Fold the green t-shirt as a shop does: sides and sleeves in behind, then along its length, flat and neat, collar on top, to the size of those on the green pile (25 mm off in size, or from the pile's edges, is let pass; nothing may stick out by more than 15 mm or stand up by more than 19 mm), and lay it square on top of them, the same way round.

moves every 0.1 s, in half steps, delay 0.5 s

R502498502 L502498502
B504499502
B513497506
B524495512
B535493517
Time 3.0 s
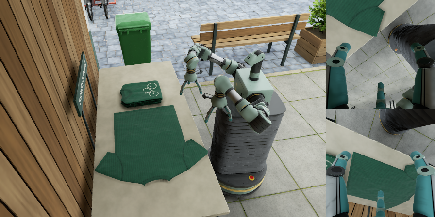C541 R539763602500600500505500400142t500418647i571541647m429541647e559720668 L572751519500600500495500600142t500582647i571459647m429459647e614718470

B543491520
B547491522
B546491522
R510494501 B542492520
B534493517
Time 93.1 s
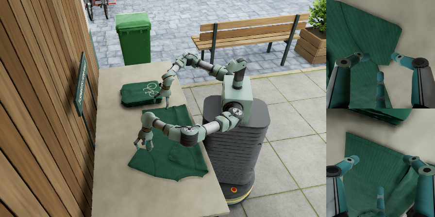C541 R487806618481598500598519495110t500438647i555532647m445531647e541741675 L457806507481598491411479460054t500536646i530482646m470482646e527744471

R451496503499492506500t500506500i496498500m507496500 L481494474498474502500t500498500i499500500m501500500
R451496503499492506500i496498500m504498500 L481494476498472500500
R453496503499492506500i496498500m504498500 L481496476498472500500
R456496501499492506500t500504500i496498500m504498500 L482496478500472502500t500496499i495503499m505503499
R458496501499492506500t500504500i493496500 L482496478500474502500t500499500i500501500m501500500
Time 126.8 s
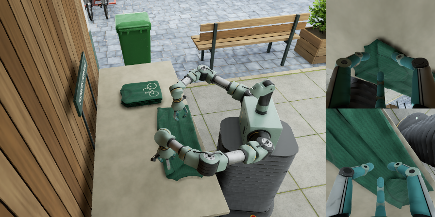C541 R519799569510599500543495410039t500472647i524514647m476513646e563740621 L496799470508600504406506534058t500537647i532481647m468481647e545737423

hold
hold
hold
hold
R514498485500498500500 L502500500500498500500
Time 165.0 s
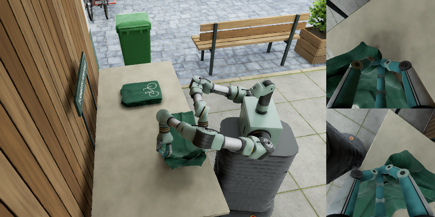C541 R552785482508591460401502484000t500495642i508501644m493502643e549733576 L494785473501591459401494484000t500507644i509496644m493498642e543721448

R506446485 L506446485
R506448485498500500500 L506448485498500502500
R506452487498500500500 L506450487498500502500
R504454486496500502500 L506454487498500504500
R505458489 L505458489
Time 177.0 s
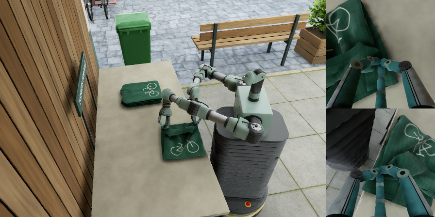C541 R550816569509579439401501488000t500495642i508501644m493502643e575765668 L491816560489585448402483493000t500507644i509496644m493498642e543753537

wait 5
R502500500 L504500498504502502500
R502502502 L504502502508502505500
R502506504 L503504506511502507500
R501510506 L501506510513502510500
R501512508 L500508514515502512500
R501512510 L500510518519504512500
R501514510 L500510520519504514500
R503514510 L502510520521504514500
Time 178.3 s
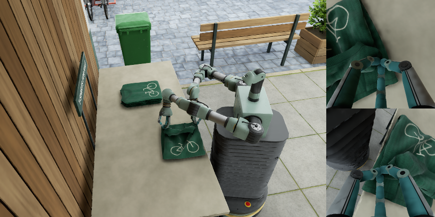C541 R550816569509579439401501488000t500495642i508501644m493502643e575766668 L491816561487585450402481493000t500507644i509496644m493498642e542753536

R503514508 L502510518519504512500
R501512508 L500510516519504512500
R501510506 L500508516517502510500
R501508506 L501506512515502510500
hold
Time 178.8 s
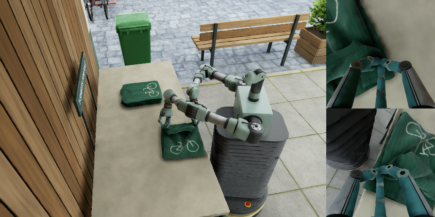C541 R550819571509579439401501488000t500495642i508501644m493502643e576767669 L490819565479589459404474493000t500507644i509496644m493498642e539751530

hold
hold
hold
hold
hold
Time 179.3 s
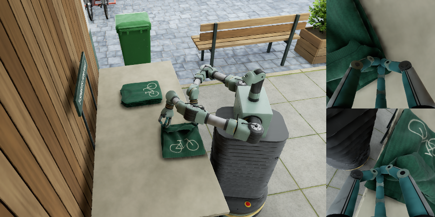C541 R550821573509579439401501488000t500495642i508501644m493502643e578768670 L490821569472591470406468492000t500507644i509496644m493498642e537751525

L502498498
L500498498
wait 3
L502498498
hold
Rt500515490i474489480m524488481 L502498500t500482488i473514479m523512482
R502498500t500513492i476490483m522489484 Lt500483489i474513480m522511483
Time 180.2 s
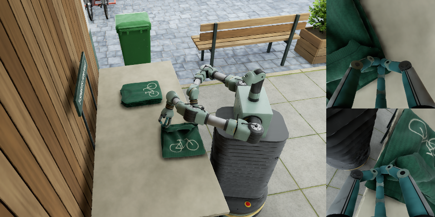C541 R550822573509579439401501488000t500495642i508501644m493502643e578768670 L490821569471591471406467491000t500507644i509496644m493498642e536751523

R502496504t500512493i478491485m520490486 L502496502t500484490i476512482m521510485
Rt500505497i487496492m512495493 L500496502t500492495i484507491m512505493
R499496506t500493503i501504501m498503501 L500496504t500504501i499499500m498497502
R500496504t500489504i507507503m493506503 Lt500509503i505495502m492493504
R500496504t500487503i510510503m489508503 L502496502t500513503i508492502m488491504
R500496504 L502496502i509493502m489492503
R502494504t500493501m493504501 Lt500507501i507495501m493495501
Rt500495500i504502500m496503500 L502494502t500504500i504498500
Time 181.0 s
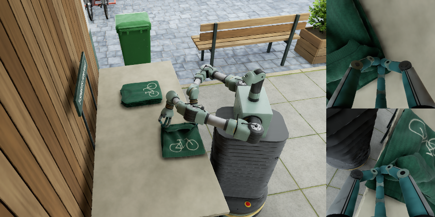C541 R550822574509579439401501488000t500494643i509501644m493502644e579768670 L489821570471591471406467491001t500508644i510497644m493498643e536752524

R502494502t500494500i505503500m495503500 Lt500505500i505498500m496498500
R502494502 L502494500i504498500
R500492504t500496500i504503500m496502500 L502492498t500504500i504498501m496498500
R500488504 L502488498i503498500
R502482504t500497500i502502500m497501500 L504482498t500503500i503498500m497499500
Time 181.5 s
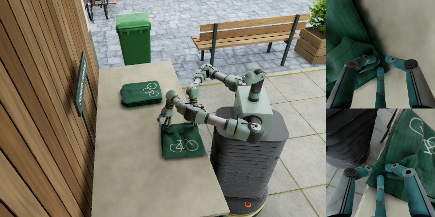C541 R549821575508579439401501488026t500479647i518511647m481510647e579768671 L489821571471591471406467491028t500522647i519489647m481489647e537752525

R502470502i502501500m498501500 L504472498
R502462502t500498500i502501500m498501500 L504462498t500502500i502499500m498499500
R502454502m499501500 L502454496
R502452500504500500500t500498500i502501500m498501500 L503454494t500502500i502499500m498499500
R502454496510500501500 L503456492504500496500
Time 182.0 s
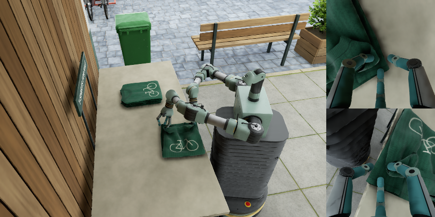C541 R549820576509579439401501488039t500473647i524514647m476514647e580767672 L489820571471591471406467491038t500527647i524487647m476486647e537751526

R501458488520500504500t500497500i502501500m498502500 L504458486509500493500t500503500i502499500m498498500
R500460480528500505500t500498500 L507460477513500489500
R500462468532500506500t500497500i502501500m498502500 L512462463515502488500t500502500i502499500m498498500
R499462458534500504500m498501500 L518462452517502488500i502499500
R498464447536500504500t500498500i503501500m498501500 L521464440519500488500t500502500i503498500m498499500
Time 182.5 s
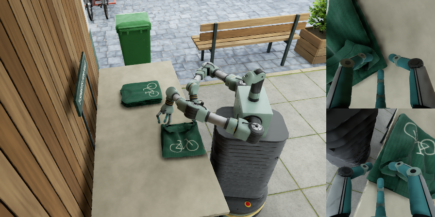C541 R549813577508579439401501488044t500470647i526515647m474515647e581764672 L489813571471591471406467491044t500530647i526485647m474485647e538747526

R497464439536500506500 L524466430519500488500i502499500e478490391
R496466431536500506500t500498500i503502500m498501500 L527466421519500488500t500503500i502499500m498499500
R495466423536500506500 L532466411517502488500
R496468415536500506500t500497500i502502500m497501500 L535466401517500488500t500503500i502499500m497499500
R494468407536500506500 L538468396517500488500i502499500
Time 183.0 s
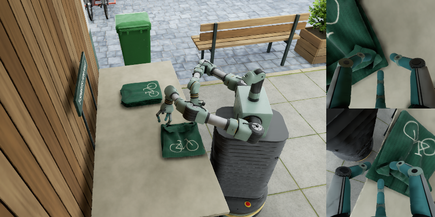C541 R549806573506589455401501488051t500466647i528516647m471517647e572754665 L491806566477595480404475490050t500533647i529484647m471483647e535742516

R498474415532500506500 L535474405515500488500
R499482441 L523482436
L514490467
hold
hold
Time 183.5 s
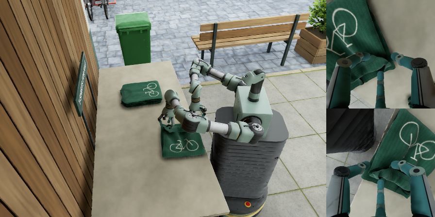C541 R547800559503597478401500488057t500463647i532519647m468518647e557740644 L496800550485599492402484487057t500537647i531482647m468482647e532739492

R502496502500500500500
hold
hold
R502498498502516498500 L502498498500506500500
R502498500502530496500t500501500m501500500 L502498498500510500500t500499500m501500500
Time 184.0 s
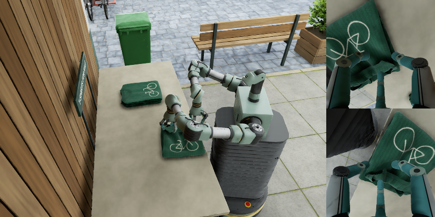C541 R546798550501599489401500488059t500462647i532519647m467519647e551731626 L500797540490599498401489487059t500538647i532481647m467481647e533738476

R502498498502542496500 L502498498500514500500
R502498498502546496500 L502496498500516500500
R502498496502548496500 L502496496500516498500
R503498494504550496500i499499500 L502496496500518498500i499500500
R503498494504550496500 L501498494500518498500
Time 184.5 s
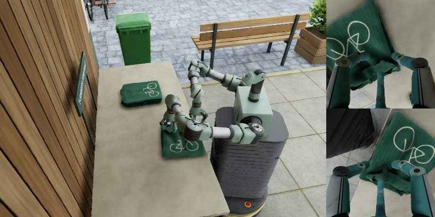C541 R546797550501599490400501492059t500462647i532519647m467519647e551731626 L500797540490599498401490488059t500538647i532481647m467481647e533738476

R505498492504550496500 L501498494500518500500
R505498492502550496500 L501498492500516500500
R505498492502550496500t500501500 L503498492500516500500t500499500
R503498490502548498500 L503498492500516500500
R503498488504548498500 L501498492502516500500
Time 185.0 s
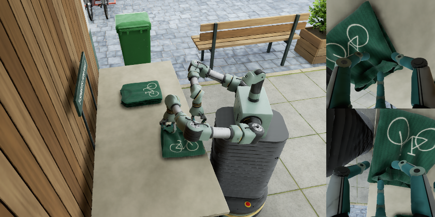C541 R546797550501600491403503523058t500463647i532519647m468519647e550731625 L500797539490600499400490499058t500537647i532481647m468481647e533738475

R503498488504548498500 L501496490502516500500
R504498486504550498500m501499500 L501496488500516498500i499501500m501501500
R504498486502550498500 L501496488500518498500
R506498487502550498500 L501498488500518500500
R506498487502548498500 L501498488500518500500
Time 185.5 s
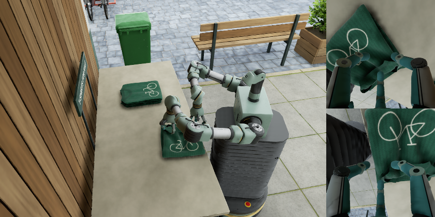C541 R546797548501600493416505554057t500464647i531518647m468519647e550732622 L500798538491600500401491510057t500536647i532481647m468481647e533738474

R506496485502548498500t500501500i499499500m501500500 L502498486500516500500t500499500
R504496484504550498500 L502496486500516500500
R504498482504550498500 L502496484502516500500
R504498482504550498500 L502496484502516500500
R504498480502548498500 L502498484500516500500i499501500m501500500
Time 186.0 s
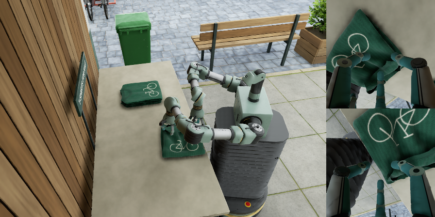C541 R547798546500600495439504579056t500464647i531518647m469518647e548732618 L499797536492600502403491522056t500536647i531482647m469482647e534738471

R506498481502548500500 L502498484500518500500
R506498481502548500500 L502498484500518500500
R506498481502550500500 L502496482500518500500
R506498481504550500500t500501500i498499499m502499499 L500496482500516500500t500499500
R506498479504550500500i499500500m501499500 L500496482500516500500
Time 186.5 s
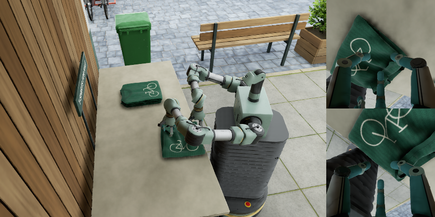C541 R547797542501600498469502595054t500465647i531517647m470518647e547732614 L499797533492600504406491532055t500535647i531482647m469482647e535738468

R504496478504550500500 L500498482502516500500
R504496478502550500500 L502498482502516500500
R504498478502550500500t500501500i498499500m501499500 L502498480502516500500i499500500m501501500
R506498479502548502500i499499500 L502498480500518500500
R506498479502548502500 L502498480500518500500
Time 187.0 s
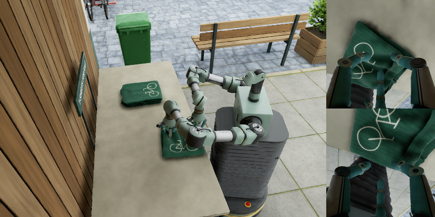C541 R548797538500600500502500600053t500465647i530517647m470517647e546733609 L499797529493600505410491543053t500535647i530483647m470482647e536738464

R504498478502548502500 L500498480500518500500
R506498479504550500500 L500496480500516500500t500499500
R507498477504550500500 L500496480500516500500
R507498477504550502500 L500496482500516500500
R505498476502548502500 L502498482500516500500
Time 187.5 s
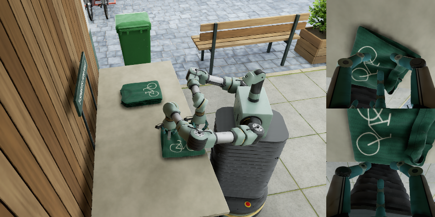C541 R548797534500600501535499594051t500467646i529517647m471517647e545734603 L499797525493600506416491553052t500534647i529483647m470483647e537738460

R504498478502548502500 L502498480502516500500i499501500m501501500
R504496478502550502500 L502498480502516502500
R506496479502550504500 L500496480502518502500
R506498479504550504500 L500496482500518502500
R506498479504548504500i498499500m501499500 L500496482500518500500t500499500
